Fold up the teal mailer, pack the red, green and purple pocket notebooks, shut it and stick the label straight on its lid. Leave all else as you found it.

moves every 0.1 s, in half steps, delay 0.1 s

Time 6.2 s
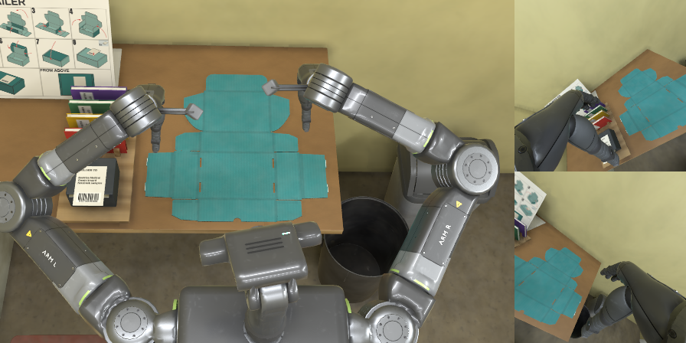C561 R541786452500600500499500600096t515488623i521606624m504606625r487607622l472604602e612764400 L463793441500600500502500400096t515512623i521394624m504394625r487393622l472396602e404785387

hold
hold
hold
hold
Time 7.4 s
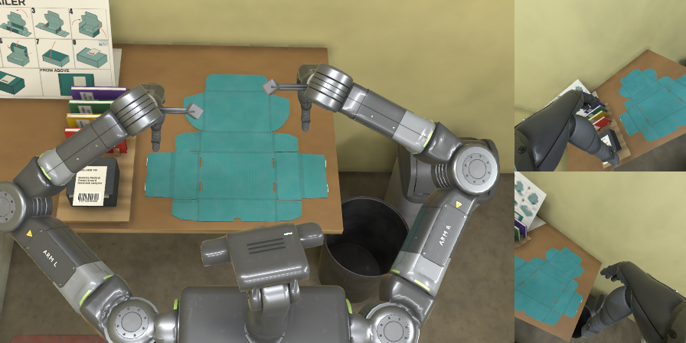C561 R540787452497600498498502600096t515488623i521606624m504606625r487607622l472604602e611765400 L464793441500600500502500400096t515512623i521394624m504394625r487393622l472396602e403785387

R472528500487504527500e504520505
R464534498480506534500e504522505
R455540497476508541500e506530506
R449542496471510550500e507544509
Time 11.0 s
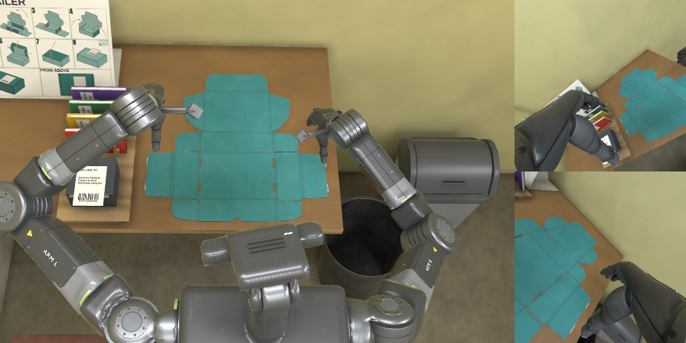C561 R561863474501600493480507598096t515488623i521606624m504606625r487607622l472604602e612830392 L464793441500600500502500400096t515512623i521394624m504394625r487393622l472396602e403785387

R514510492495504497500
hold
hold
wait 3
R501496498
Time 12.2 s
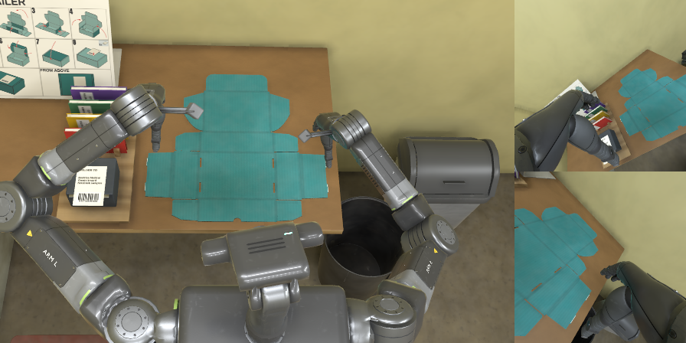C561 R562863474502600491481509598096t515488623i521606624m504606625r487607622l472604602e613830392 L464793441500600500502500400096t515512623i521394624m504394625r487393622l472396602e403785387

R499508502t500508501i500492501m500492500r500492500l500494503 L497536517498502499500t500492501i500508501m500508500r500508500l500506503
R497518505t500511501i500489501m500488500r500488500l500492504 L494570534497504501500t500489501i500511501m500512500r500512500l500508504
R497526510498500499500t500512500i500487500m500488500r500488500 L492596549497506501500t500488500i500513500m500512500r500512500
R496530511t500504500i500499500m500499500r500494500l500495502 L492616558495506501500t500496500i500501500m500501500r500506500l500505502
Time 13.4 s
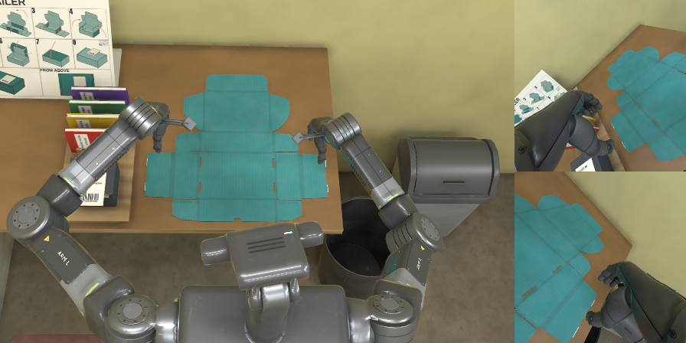C561 R561880480502599488481512597058t515515625i521586626m504588625r488589622l473591609e604833395 L459854470499600490491490401057t515485625i521414626m504412625r488411622l473409609e409813389

R496530511 L492622549497506501500e545540522
R496528511 L492620549497506501500
R497528510500502500500 L491610546497506501500
R500520507 L496582535
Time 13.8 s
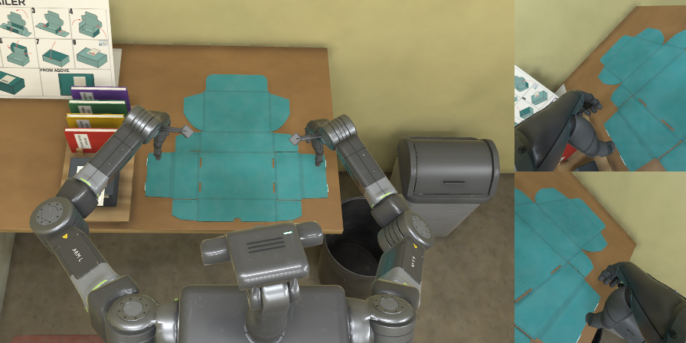C561 R560886483503599487481513597068t515506624i521588626m504588625r488589622l473591609e599834396 L457879480498599487487487402068t515494624i521412626m504412625r488411622l473409609e420821393

R500512504500500500500 L499554521500504500500
R500504500 L501522510
R499500497500500500500
hold
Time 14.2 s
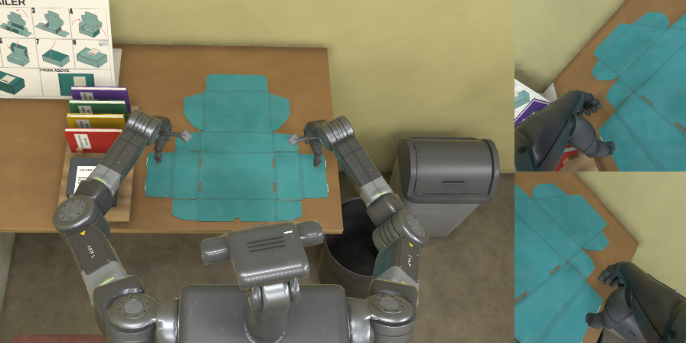C561 R559889484503599487481514597068t515506624i521588626m504588625r488589622l473591609e598835396 L456889484498599486484486402068t515494624i521412626m504412625r488411622l473409609e425823395

L499498497
hold
hold
R501496498 L501496498
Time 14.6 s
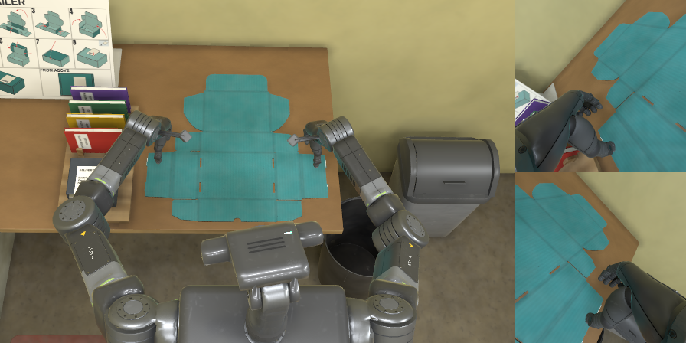C561 R559889484503599487482514597068t515506624i521588626m504588625r488589622l473591609e598835396 L456889484498599486484486402068t515494624i521412626m504412625r488411622l473409609e425823395

L502494497
hold
hold
hold
R501514503 L501512498
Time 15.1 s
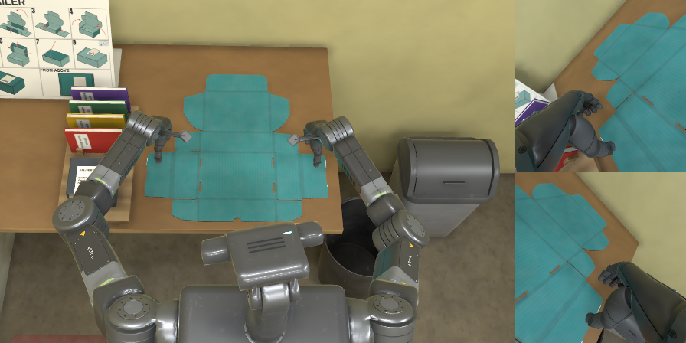C561 R559889484503599487482514597068t515506624i521588626m504588625r488589622l473591609e598834396 L456889484498599486484486402068t515494624i521412626m504412625r488411622l473409609e425823395

R500530507 L503528499
R500542507 L504542498
R501542505 L505540496
R503532499 L501530494
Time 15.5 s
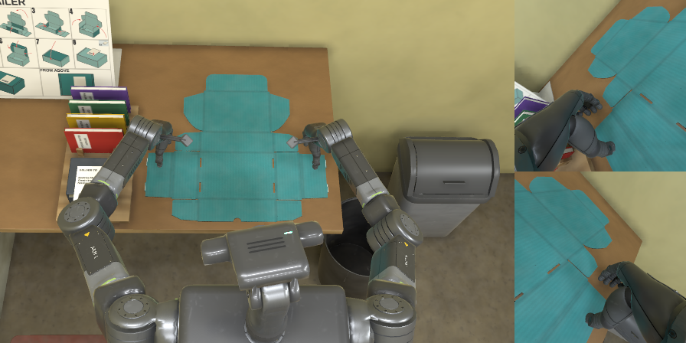C561 R560897486503599486482514597068t515506624i521588626m504588625r488589622l473591609e594836397 L457897484498599486484486402068t515494624i521412626m504412625r488411622l473409609e428826395

R500520493 L502518492
R501508479 L502506480
R501502463 L502500464
R503502439 L501498440e448502467
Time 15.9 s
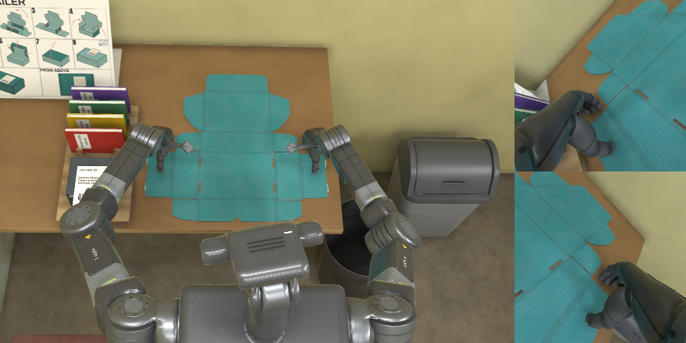C561 R559899483502599487481513597069t515506624i521589625m504589625r488589622l473591609e596838395 L457899481498599487484486402068t515494624i521412626m504412625r488411622l473409609e425828393

R503502416 L501498419
R504502407e564524447 L502498410
R503502409 L501498412
R502502413i500498500 L501500415
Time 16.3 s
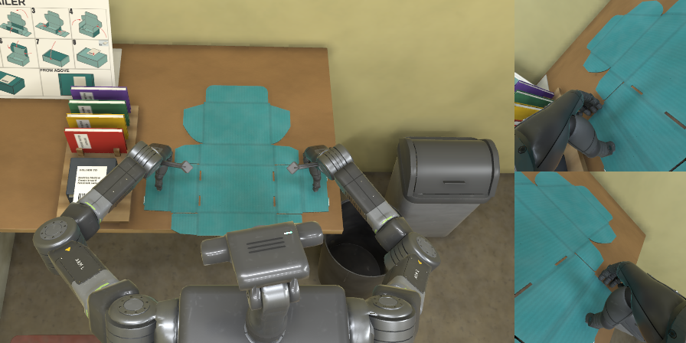C561 R560899467503599488482512598069t515506624i521590625m504589625r488589622l473591609e608843384 L457899464498599487484487402069t515494624i521411626m504411625r488411622l473409609e412829382

R503502416i501497500 L501500419
R502502425 L503500428
R503500437 L502500438i500501500
R502500453 L502500457
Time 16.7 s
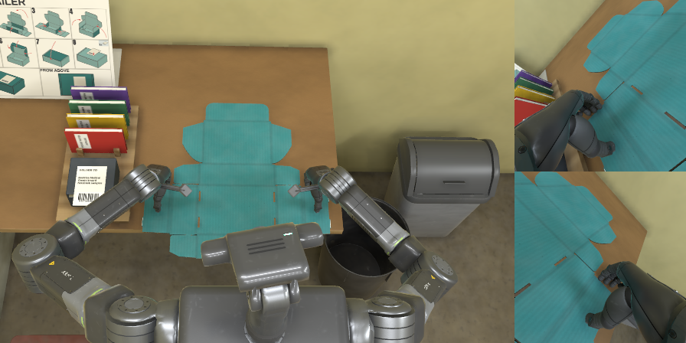C561 R560899452503599488482512597068t515505624i522588625m504589625r488589622l473591609e616846375 L457899450498599487484487402069t515494624i521411626m504411625r488411622l473409609e404829374

R502500469 L502500473
Ri499499500 L501500487
R501502494 Li501501500
hold
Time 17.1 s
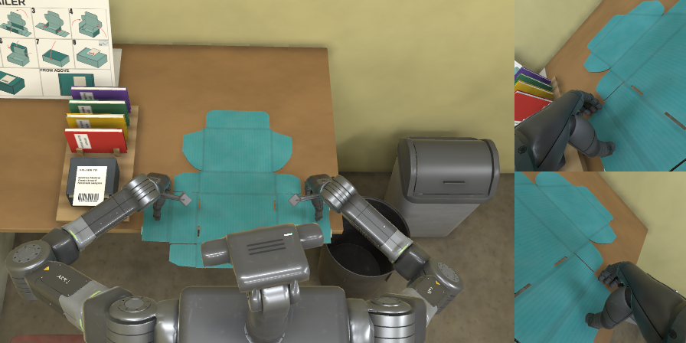C561 R560899449502599487482513597068t515505624i521588625m504589625r488589622l473591609e618846373 L458899446498599487484487402069t515495624i521411625m504411625r488411622l473409609e403829372

hold
R502484501t500496500i500504500m500503500r500504500l500503499 L501488503t500503500i500499500m500498500r500498500l500498499e498488508
R503466506497502501500i500505500m500504500 L505474503500500500500m500497500
R502452520496512511500r500503500 L524466495506504497500t500502500m500498500
R499456530492526525500m500501500 L544468480515510495500i500499500l500500501
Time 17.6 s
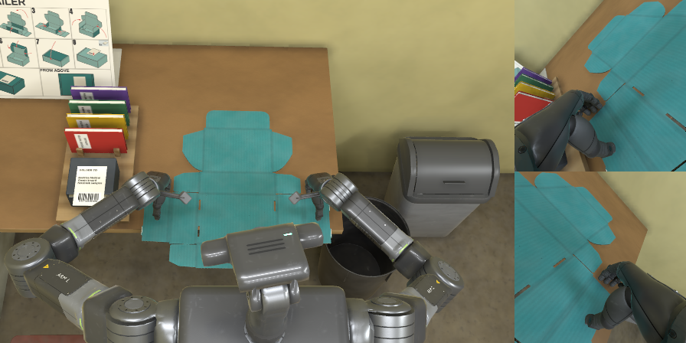C561 R560895450501599486483514598075t515502624i521592625m504592625r488593622l473593608e618845375 L458896447498599487484487402072t515497624i521410625m504409625r488409622l473408608e402827372

R498466538489540538500 L565476464522516494500l499500500
R499472546487550546500 L581480453527518493500
R498476550486554552500 L590484446529520489500
R498478550486554552500 L590486446530520488500l500497499
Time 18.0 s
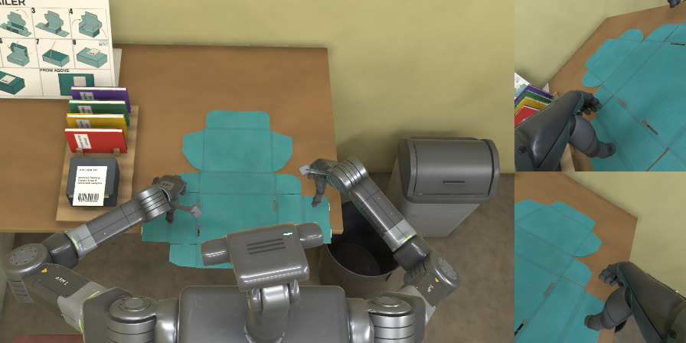C561 R558888459465592483510522597076t515501624i521592625m504592625r488593622l473594608e614846376 L475891439503600506472507404073t515497624i521410625m504409625r488409622l473411609e402831368

R497478552486554552500e479508508 L589488443529522489500
R497476552485554549500 L587490442529522489500
R497476552485554549500 L580494447527518490500
R498482547486552547500 L571504454523514493500e526542476
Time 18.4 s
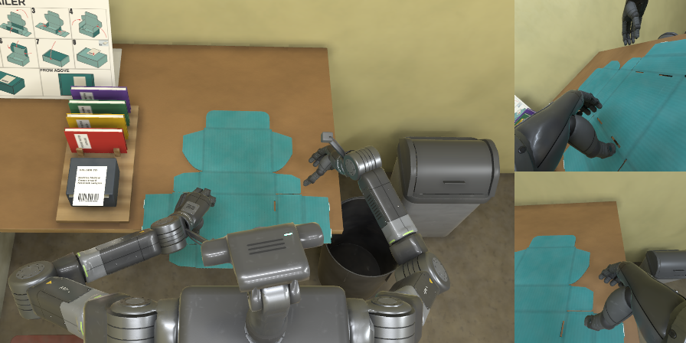C561 R557884469433574492532538587076t515501624i521592625m504592625r488593622l473594608e609848378 L491889430512597523460526412073t515497624i521410625m504409625r488409622l473407608e405840361

R490496536488548544500 L554522467515510495500e528538484
R483510525489542538500 L537538480
R479520516491538534500 L518542492
R480520514492534533500 L508534498
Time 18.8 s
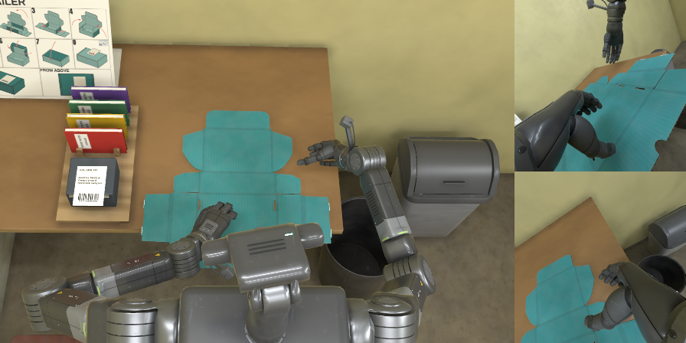C561 R553883477415551511543557570076t515501624i521592625m504592625r488593622l473594608e602852377 L501895424516594530456534417073t515497624i521410625m504409625r488409622l473407608e410847358

R479516508493526524500 L500528500
R476508505495518516500 L500522500
R461504500 L500514500
R445500498
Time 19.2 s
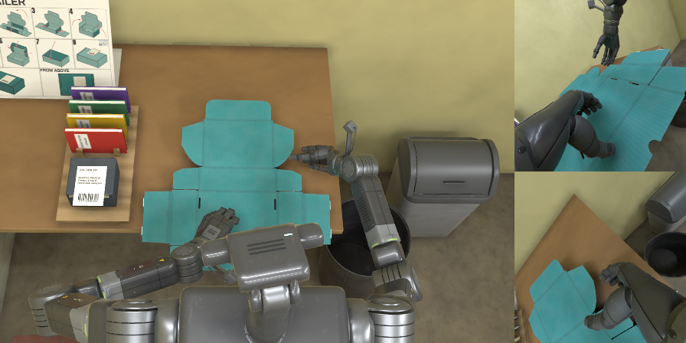C561 R549886480411538524544567559076t515501624i521592625m504592625r488593622l473594608e597856376 L501900424516594530456534417073t515497624i521410625m504409625r488409622l473407608e412849357

R438498496
R442498496 L500496500
R463498497 L499488506495498504500t500501500
R483498497 L502480513490496506500
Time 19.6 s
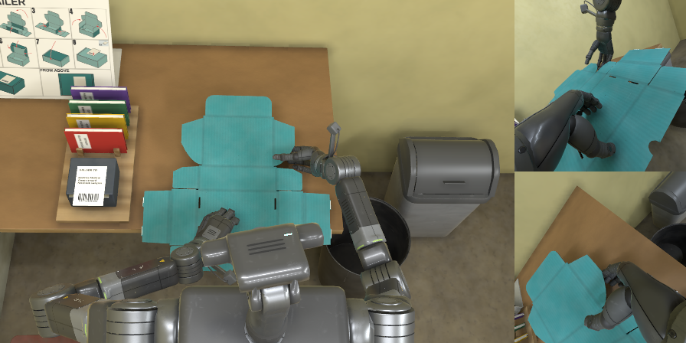C561 R537886479411538524544567560076t515501624i521593625m504592625r488593622l473594608e591857377 L501900425516594530457534416072t515497624i521410625m504409625r488409622l473407608e412849358

Ri500499500 L505470519482492508500
L507468523475488511500
R500498500 L516474524467478513500e543488572
L525488521460468513500
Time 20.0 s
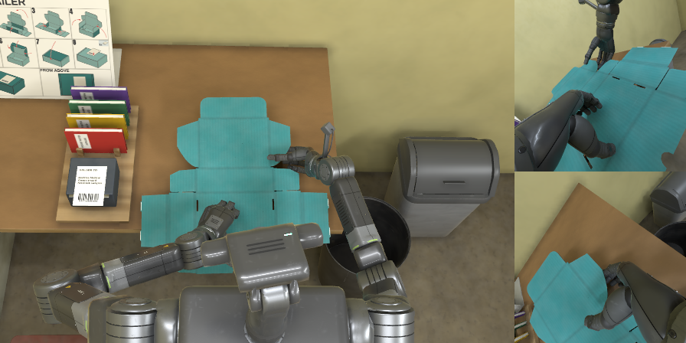C561 R536886479411538524544567560076t515501624i521592625m504592625r488593622l473594608e590857377 L502895429508598517461519410073t515497624i521410625m504409625r488409622l473407608e417846369

L528498519460464513500
L525506517465470512500
R503496495 L514516511479482508500
R501490491504496500500 L506524506
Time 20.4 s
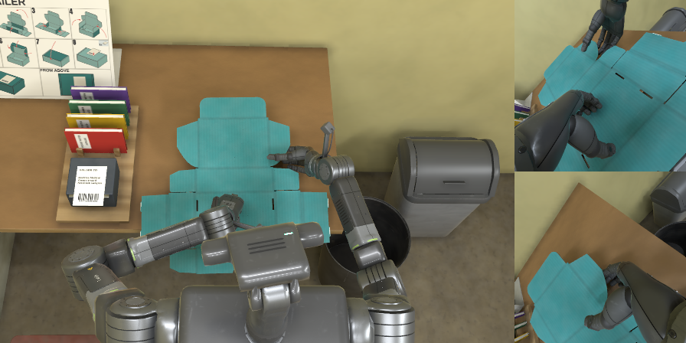C561 R536886479411538524544567560076t515501624i521592625m504592625r488593622l473594608e590857376 L507896432499600491482491402073t515497624i521410625m504409625r488409622l473407608e431847380

R503474479513488498500 L499524497
R503456467523478497500 L499518495500500500500
R508452456533466496500 L499514495i500499500
R513456447541456497500
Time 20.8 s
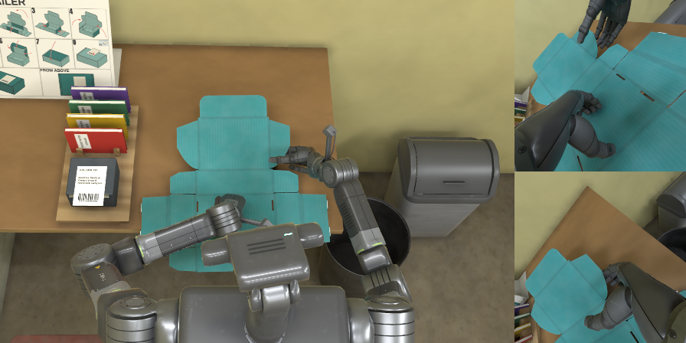C561 R536880474409537518538559571077t515501624i520595625m504592625r488593622l473594608e597858372 L507898432498600491484491402072t515497624i521410625m504410625r488409622l473407608e431848379

R516466442550448494500i501496501
R516476437554440495500i501495501 Lm500498501
R516488442557438494500i501494501e553484478 Li500498500
R514500445557440494500i501493501
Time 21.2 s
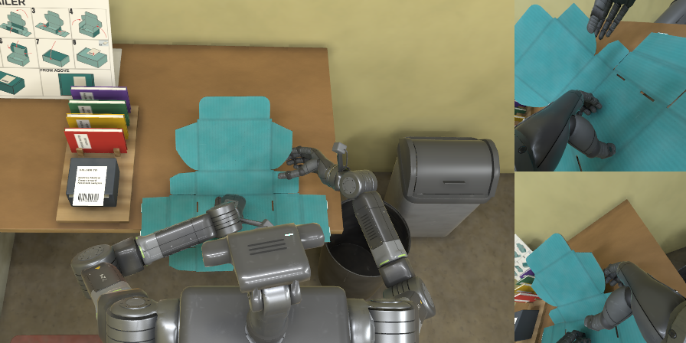C561 R540875462408538496508529595078t515501624i521596625m504592625r488593622l473594608e609856365 L507899432498600491484491402073t515497624i521410625m504410625r488409622l473407608e431848379

R504514454552444494500i501493501 Lm501498501
R494530459547450495500i501493501
R483542467544464496500
R477550472543484498500i500494501
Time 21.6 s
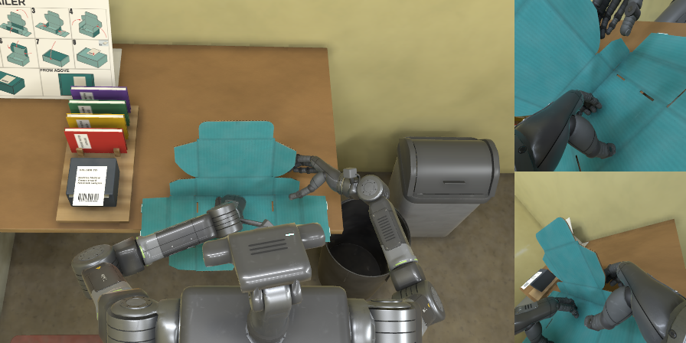C561 R541879453414546479473494596076t515501624i522593625m504592625r488593622l473594608e607858364 L507899432498600491484491402073t515497624i521409625m504410625r488409622l473407608e431848379

R471554478545508499500
R465554484548528498500
R465550489545538494500
R470542492538538490500i500496500e432538425
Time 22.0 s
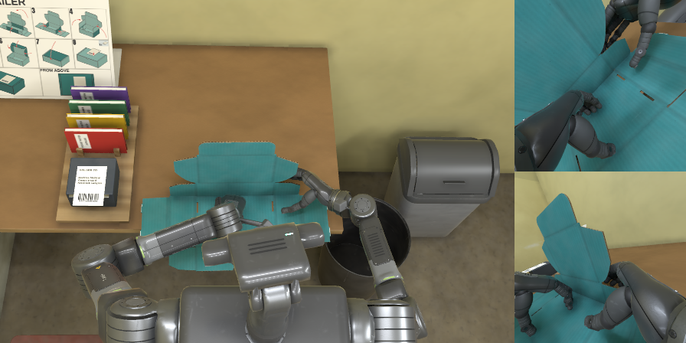C561 R535890450414551502481465592075t515501624i521591626m504592625r488593622l473594608e596867351 L507899432498600491484491402073t515497624i521409625m504410625r488409622l473407608e431848379

R482536494528530491500e448524446 Lm501498501
R496536495518518492500
R504532498509508496500i499500500
R506532497t496498500i500501500l499501500 Li500501500
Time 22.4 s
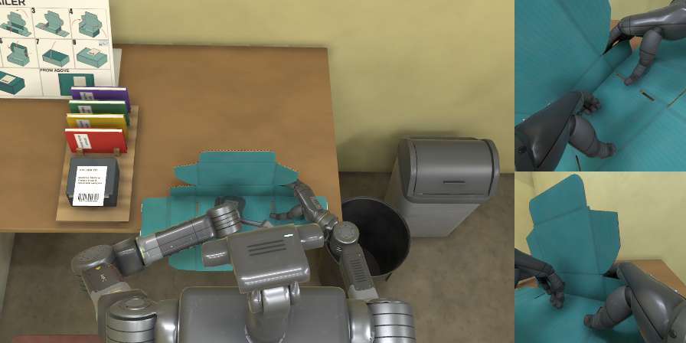C561 R533896450419552526495449586072t521504625i521589626m504592625r488593622l473594608e588870344 L507899432498600491484491402074t515497624i521408625m504409625r488409622l473407608e432848379

R504528498502502497500t491495500
Rt488492500
Rt487490499
R496520500t485488499
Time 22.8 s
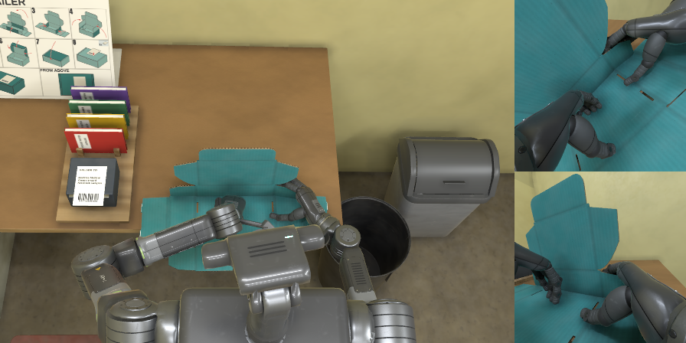C561 R534898450419552526495449586069t527509625i521593625m504592625r488593622l472594608e588870344 L507899432498600491484491402074t515497624i521409625m504408625r488409622l473407608e432848379

Rt483486498i499498500
Rt482485498
Rt480484497 L499504497t500496500i500504500m500503500r500504500l500504501
Rt478483497 L498494487t500490500i500510500m500509500r500510500l500509501
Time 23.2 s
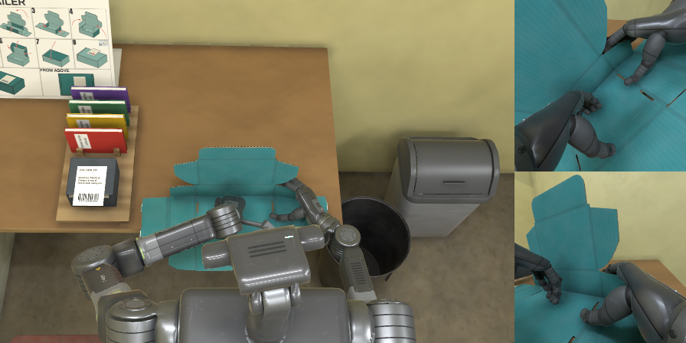C561 R534897450419552526495449586071t527507624i521593625m504592625r488593622l472594608e588870344 L507899431498600491484490402071t515496624i521411625m504409625r488411622l473410609e432848379

Rt476482497i500497501 L500484472504502498500t500488500i500512500m500512500r500512500l500509501
Rt475483497 L507472453520510493500t500490500i500505500m500511500r500505500
Rt473482496 L514472429538518487500t500496500i500504500m500505500r500504500l500504500e454512448
Rt471482494 L517478415554524483500t500501500i500501500m499500500e445518424
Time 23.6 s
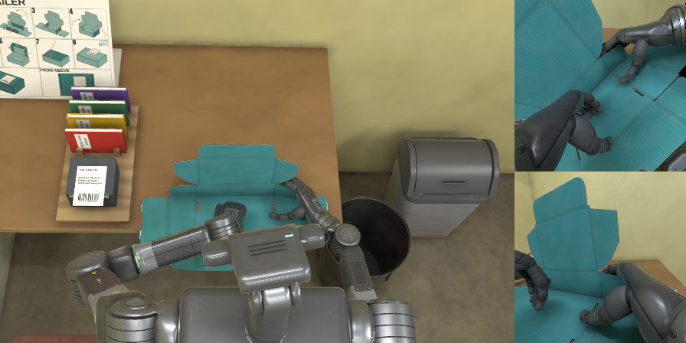C561 R534897451418552526496450586072t526506625i521592626m504592625r488593622l472594608e588870344 L508895423502600504478504403050t515485624i521420625m504421625r488419622l473417609e426850373

Rt470482493 L522484408562526478500t500495500i500506500m500501500e446522403
Rt475487496i500499500r500498500l500499500 L521490413562526478500t500499500i500501500e453522398
Rt487498500i501498500m500498500r500495500l501496501 L521498422559526479500t500492499i500504499m500504499r500501500e462516403
Rt490503500i501496500m500497500r500495500 L514516436554524479500t500501500i500499500m500501500e472512414
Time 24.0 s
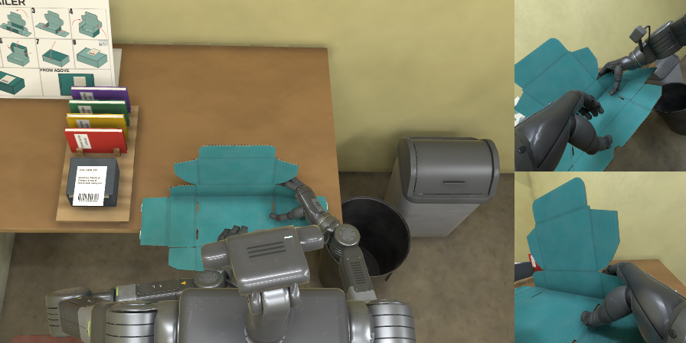C561 R534897450418552526496450587071t525507625i520593625m504592625r488591622l473590609e588870344 L513892407519588543466547419045t515483624i521423625m504422625r488421622l473419609e417854354

Rt490501500i500496500m500498500l500499500 L508540451548524477500e483508430
Rt489497500i500498500 L505556473533520483500
Rt488493500m500501500 L506560497519514491500
Rt488492500i500500501 L510540522508506495500
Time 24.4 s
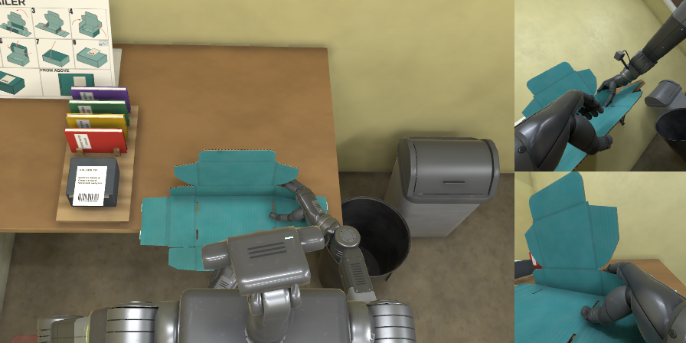C561 R534898450419552526495450586064t528512625i521592625m504590625r488588622l474586610e587870344 L515900401535572560463570438046t515484624i521423625m504422625r488422622l473419609e416856345

Rt487491500 L513518538
Rt487490500i500499500m500501500 L510486538497498501500
L507460527494496503500
Ri500499500 L506442522486492508500e497494517
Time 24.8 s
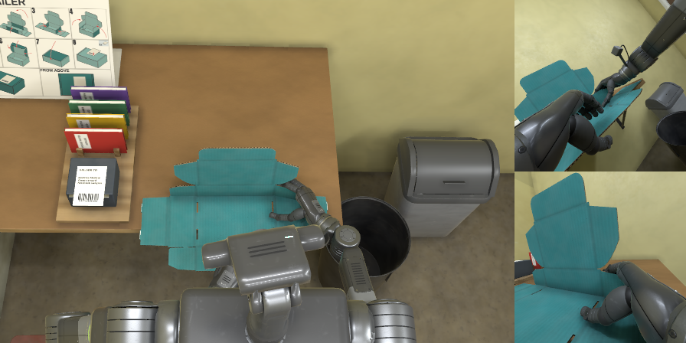C561 R534898450419552526495449586067t528511625i521593625m504591625r488588622l474586610e587870344 L517899407535572559464569438047t515485624i521423625m504422625r488422622l473419609e418857347

Rt487490500 L505436526480488511500e504494533
L508436542474484513500e515494549
L508444553473484514500t500494500e525492564
L506458564470486515500t500491500
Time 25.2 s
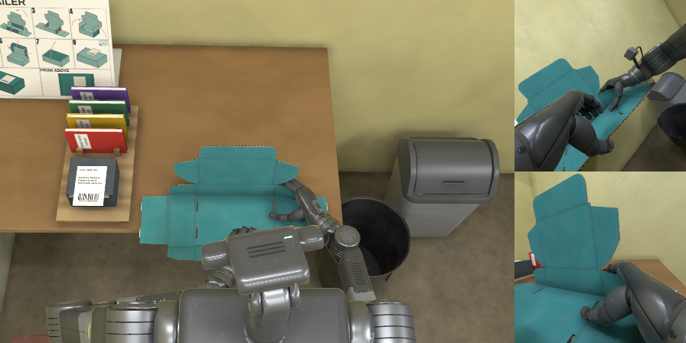C561 R534898450419552526496449586067t528511625i521595625m504591625r488588622l474586610e587870344 L518888414523584549465555424053t514491625i521423625m504422625r488422622l473419609e420855356

L505472575471486513500t501490499
L503490581470484512500t501488499
L502508583471484511500t501487499
L503520574473484510500t501488499
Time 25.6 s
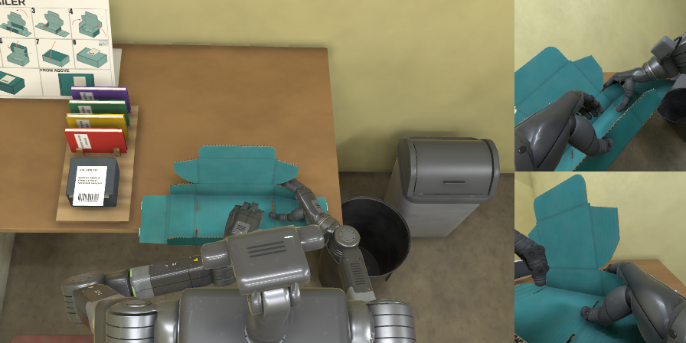C561 R534898450419552527496449586067t528511625i521595625m504591625r488588622l474586610e587870344 L518886427511594532470534411050t514487624i521423625m504422625r488422622l473419609e428853370

Rt487489500 L501526561477486507500t501489499e536490545
L500518535t501490499
L496502507500498500500
L496488472514506496500t501492500
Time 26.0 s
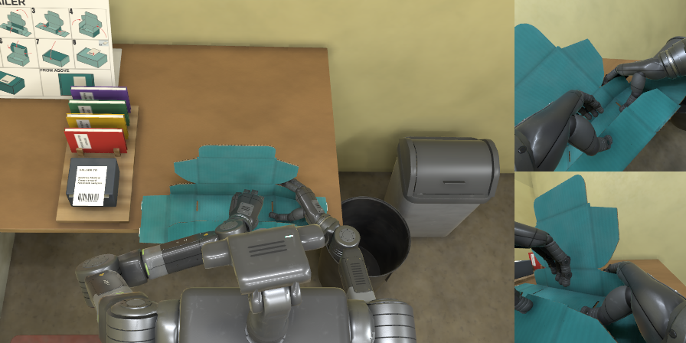C561 R534898450419552526496449586067t528511625i521595625m504591625r488588622l474586610e587870344 L519889434507597523474524407044t515482624i521423625m504422625r488422622l473419609e433852375

L494478439525510494500
L493480422522510490500t501496500
L488490421514508485500t500499500e456508441
L463500437506504478500t500502500e433492437
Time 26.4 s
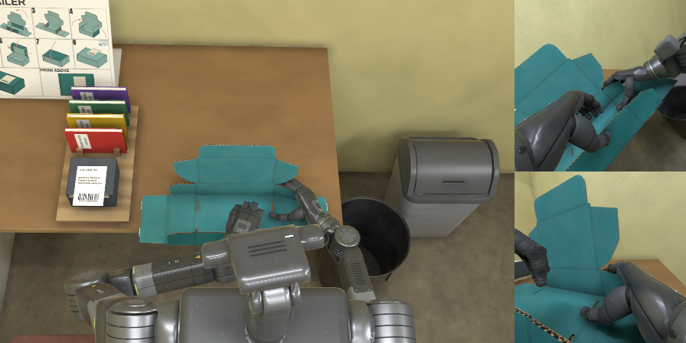C561 R534898450419552527496449586067t528511625i521595625m504591625r488588622l473586610e587870344 L517885418517592535470539413040t516477624i521423625m504422625r488422622l473419609e425854365

L428504457503500472500t499505500e404468427
L387506475500496465500t499506500e378440412
L357508487499496458500t499505500e372412399
L354508495501496459500e392408399
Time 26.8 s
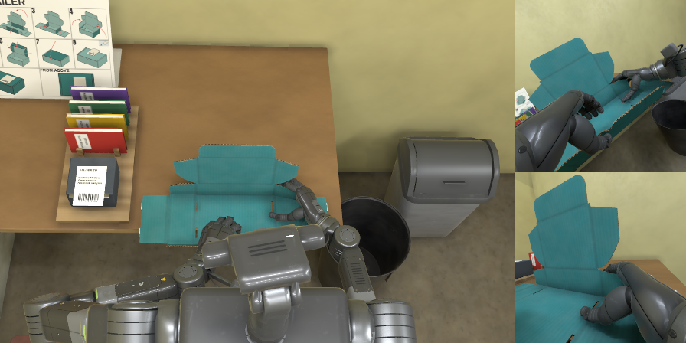C561 R534898450419552527496449586067t528511625i521595625m504591625r488588622l473586610e587870344 L498886414536586537481545413045t515482624i521423625m504422625r488422622l473419609e403844348

L366508500501498463500
L389510504502498469500
L411510506502498473500
L437510505501498482500
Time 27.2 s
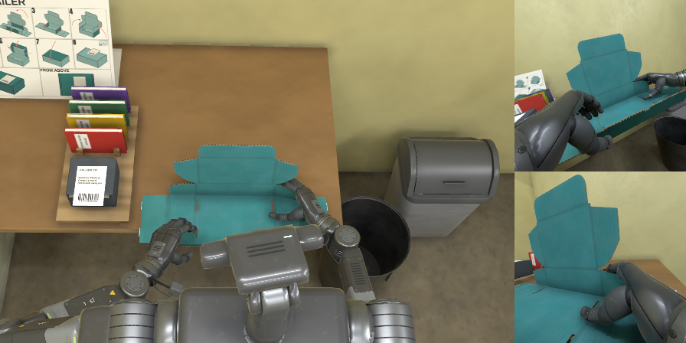C561 R534898450419552526496449586067t528511625i521595625m504591625r488588622l473586610e587870344 L475887413554575539493550413046t515483624i521423625m504422625r488422622l473419609e392831330

hold
L492500505
hold
L501500503
hold
